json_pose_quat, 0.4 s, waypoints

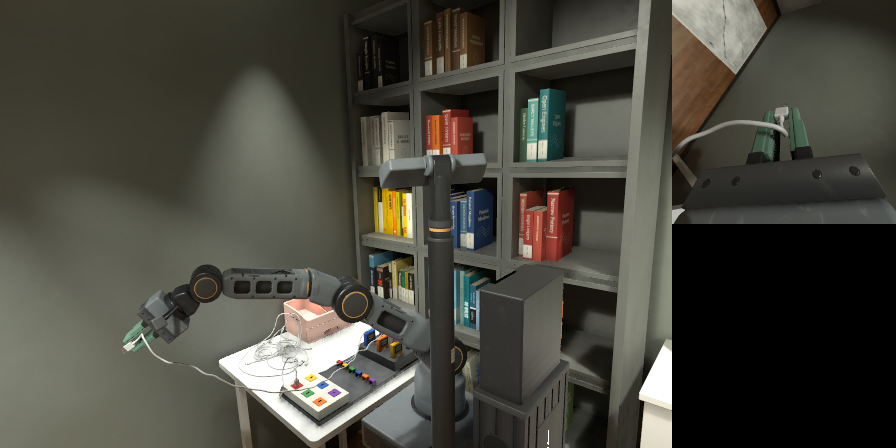R 374 662 398, 36 76 -54, 23 49 84, 15. Base. Camera -495 832 762, 74 -65 -18, -67 -74 -6
{"arm": {"position": [0.374, 0.662, 0.398], "rotation": [0.106, 0.193, 0.857, 0.465], "gripper": 0.015}, "base": [0.000, 0.000, 0.000]}

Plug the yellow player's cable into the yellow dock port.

{"arm": {"gripper": 0.005}, "base": [0.000, 0.000, 0.001]}
